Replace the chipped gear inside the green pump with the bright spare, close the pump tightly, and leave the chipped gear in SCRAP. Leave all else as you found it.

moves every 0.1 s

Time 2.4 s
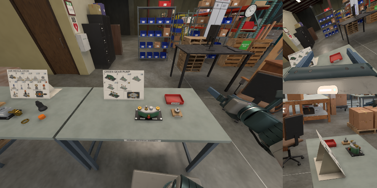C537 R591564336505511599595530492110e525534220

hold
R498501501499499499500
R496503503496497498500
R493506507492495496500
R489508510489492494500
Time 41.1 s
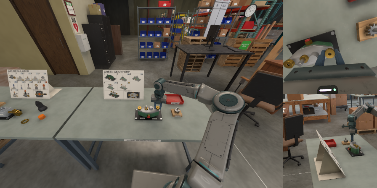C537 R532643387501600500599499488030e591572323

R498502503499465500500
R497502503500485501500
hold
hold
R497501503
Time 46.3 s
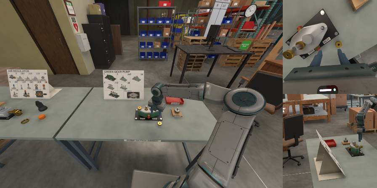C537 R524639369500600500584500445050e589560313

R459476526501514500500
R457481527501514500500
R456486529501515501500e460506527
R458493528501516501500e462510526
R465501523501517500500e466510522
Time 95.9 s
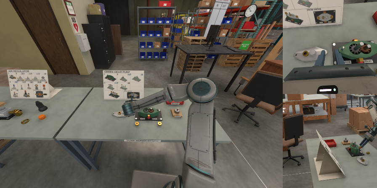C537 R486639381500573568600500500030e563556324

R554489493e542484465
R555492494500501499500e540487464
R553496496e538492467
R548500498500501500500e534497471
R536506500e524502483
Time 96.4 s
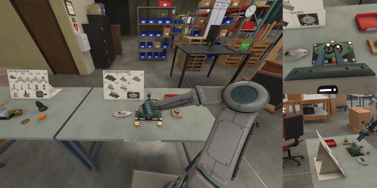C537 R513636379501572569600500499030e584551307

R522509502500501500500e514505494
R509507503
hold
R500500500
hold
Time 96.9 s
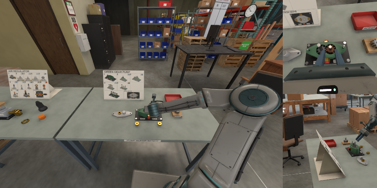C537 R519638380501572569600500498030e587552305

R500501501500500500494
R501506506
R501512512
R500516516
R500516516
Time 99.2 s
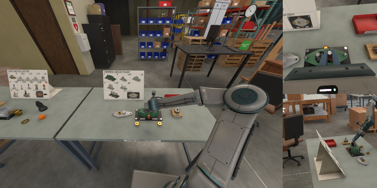C537 R520637388501573568600500498013e587555310

R512473509501506500500e498488486
R523477517500510500500e499493491
R534484526500511500500e503500496
R540490531501510500500e507506501
R543496534501509500500e509510504
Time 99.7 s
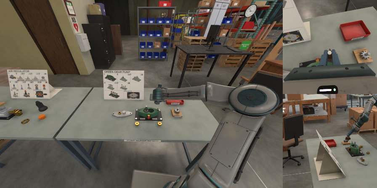C537 R535629400512573567598500482013e588553306

R543499534500508500500e510512507
R543502534500507499500e510514509
R543503534501507499500e509515510
R542505534501507500500e508517512
R542506533501507500500e507518513
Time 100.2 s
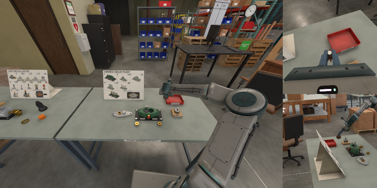C537 R555630417520573565595500470013e593560311

R542508533500507500500e506520515
R541510532500508500500e504522517
R538513530501509500500e502522519
R534515527501509499500e499522519
R524515518501508499500
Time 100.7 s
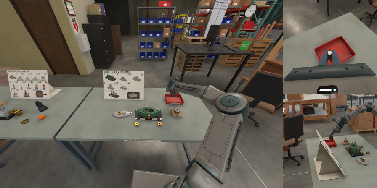C537 R577638434531573561589500455013e595572320

R513514510501507500500
R504507503501504500500
hold
hold
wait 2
R500499500
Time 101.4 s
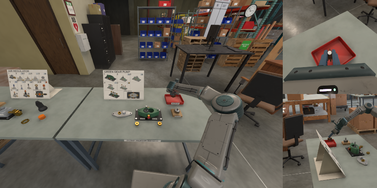C537 R579641436534573560587500450013e594575323

R500504500
R499513500
R499520500
R499522500
R499518499e503511505
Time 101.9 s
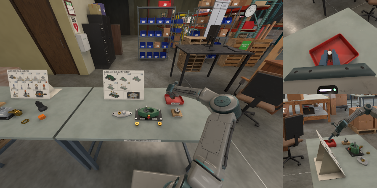C537 R579648436534573560587500450013e594577324

R500514499
R501509499
R500503500500500500500
hold
hold
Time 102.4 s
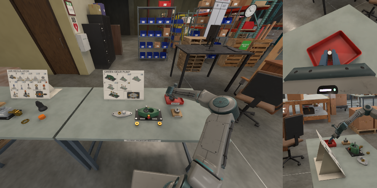C537 R579652436534573560587500450013e595580325

R500501500499500500521
hold
R500501500
hold
R500499499
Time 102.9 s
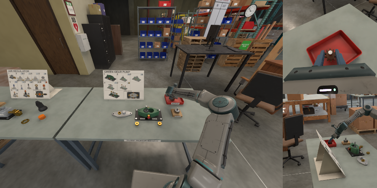C537 R579653436534573559587499450034e594580326

R499493498
R498486494
R496480485
R494477475501501500500e504477481
R494478464e507473474
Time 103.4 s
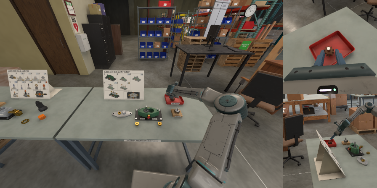C537 R577644428535573559586500450034e595573321

R494482456500501500506e507471469
R494486451e505470466
R494490449e503471465
R495493448499501500500e502473465
R495496448e500475465
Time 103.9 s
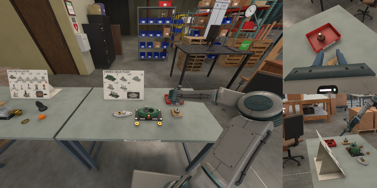C537 R574638402536572559586500449040e598558303

R496501451500501501500e500479468
R497505456500501501500e500484473
R499509469
R501511483499501500500
R501508494
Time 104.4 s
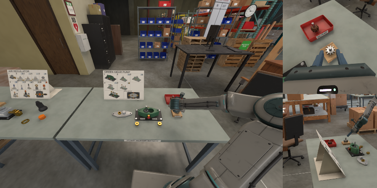C537 R573641386536573559585500448040e598551292

hold
R500501499
hold
R501501501500501500488
R503507505500503500500
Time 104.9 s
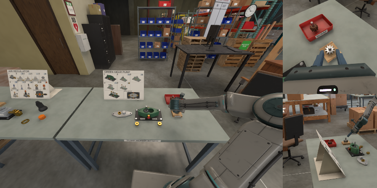C537 R574642386537573558584500446028e598552292

R505513510500505500500
R507517514501506500500
R508516514501506500500
R507514511
R506511508
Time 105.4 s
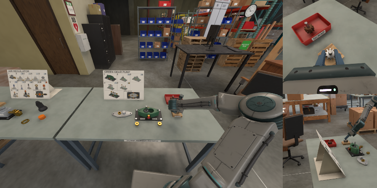C537 R577650392541573555580500440028e599558301

R504506504
Re503505502
hold
R500500500500500500479
hold
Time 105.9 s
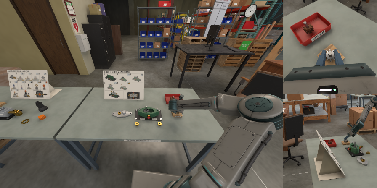C537 R578651393541573555580500440026e600560303

hold
hold
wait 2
R500496500
R500491500
R500482500
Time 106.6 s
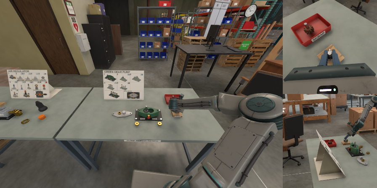C537 R578649393541573555580500440013e600559302

R498475499e494487488
R493466499500496500500e493483482
R487461499500492500500e492480477
R475459499500488500500e489479478
R462463498500486500500e487482483
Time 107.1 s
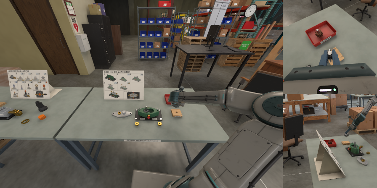C537 R570631392533573560587501451013e596550292

R451471498501486500500e485486492
R446480497501487500500e485490500
R443489496500487500500e486494507
R442495496500487500500e486497512
R442503496501487500500e487500518
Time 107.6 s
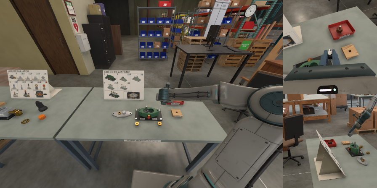C537 R541623390518572567596501473013e588545293

R443511496501486501500e488504522
R450521496500485501500e492509525
R459527497500486501500e496514526
R473526498500488500500e501515522
R486521498500491500500
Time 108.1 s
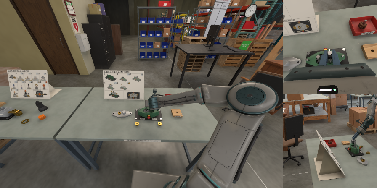C537 R520635388502572569600501496013e585550305

R496512498
R499504499
hold
hold
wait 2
R500500500
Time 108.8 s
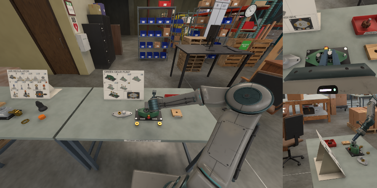C537 R520637388500572569600502498013e586552307

R500502500501500501500
R500504500
R501505500
R500504500
R500504499
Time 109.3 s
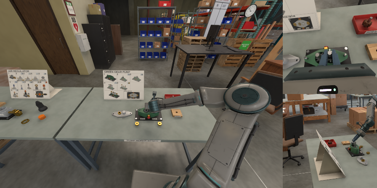C537 R520639389500571570600502498013e586553308

R500504499
R500505500
R500505500
R500504500
R500504499
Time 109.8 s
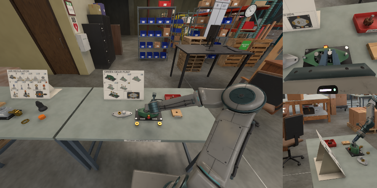C537 R520642389500572570600502498013e586555310

R500504499
R500504499500499500500
R500504500
R500505500
R500505500
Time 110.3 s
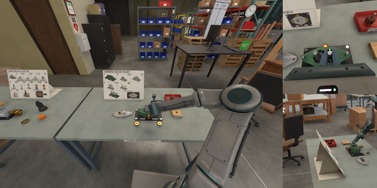C537 R520644388499572570600502499013e587556312

R500504499
R499505500
R499504500
R500504500
R500503499
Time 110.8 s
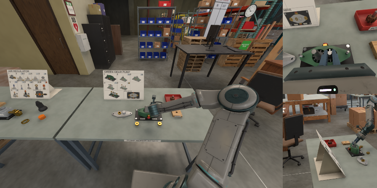C537 R520647388499572570600502499013e587558314

hold
hold
R500499500
hold
hold
hold
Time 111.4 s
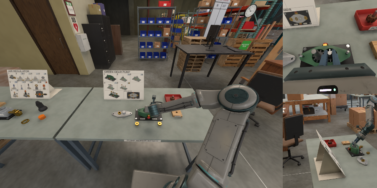C537 R520647388499572570600502499013e587558313

R500500500500500500512
hold
hold
hold
R500498499
R500492496
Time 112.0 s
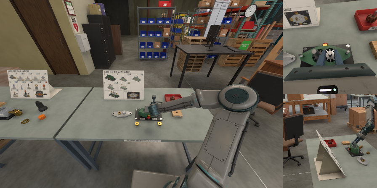C537 R520647388499572570600502499025e587558313

R500485493
R500477490
R497472489e496481478
R489470490e492482481
R478471492e484484489
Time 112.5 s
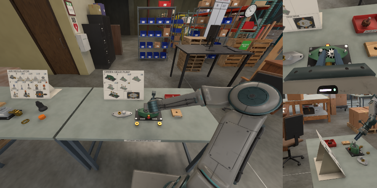C537 R517633383499572570600502499025e584549304

R464475493499500499500e475486500
R453480494499499499540e469491510
R448488496499499500540e465496518
R447495497500499500540e463501524
R446500497500499500520e461506528
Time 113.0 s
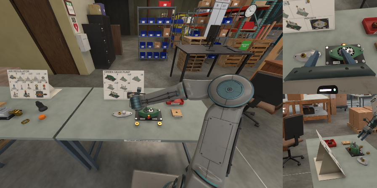C537 R492627380499573569600501500084e568545310

R446505498e460511529
R447510499e459515529
R449516500500499500500e458519529
R452523501e459522529
R458530502500499500500e462526528
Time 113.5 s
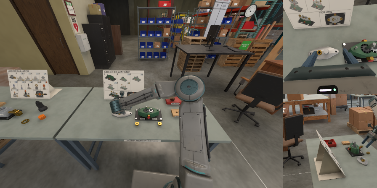C537 R465635380499573568600500501084e547553325

R468536503e468527525
R479537503500499500500e476525521
R488529502e485519515
R494519502
R498508501
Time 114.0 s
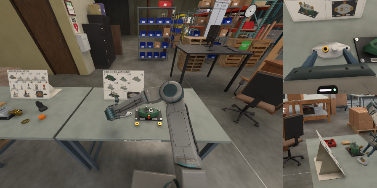C537 R457650381499574568600500502084e535565335

R500502500
hold
hold
hold
R500506506499500500500
R501513512498500501500
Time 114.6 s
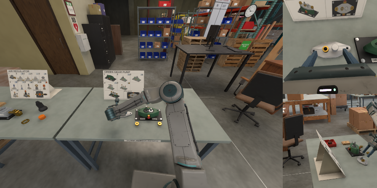C537 R457651381499574568600500502084e535566335

R501518516497500501500
R501517516
R500514513
R500511510
R500506505
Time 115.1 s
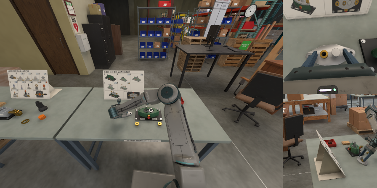C537 R457659389498575566600501502084e535572339

hold
hold
R500499500500500500475
hold
R500500500
